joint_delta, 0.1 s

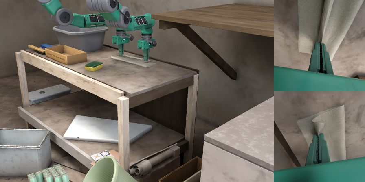R joints -23 -6 50 40 149 101 77, 453 -41 652, 0 0 -100, -100 -8 0, 2. L joints -10 -18 43 64 35 -108 -40, 423 159 652, 0 0 -100, -100 -9 0, 3. Torso joints 238. Base. Camera -850 -1354 1181, 64 68 -36, 73 -68 0

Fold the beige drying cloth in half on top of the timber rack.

R502514491491502496500499 L500500499500499502499497 B500500500
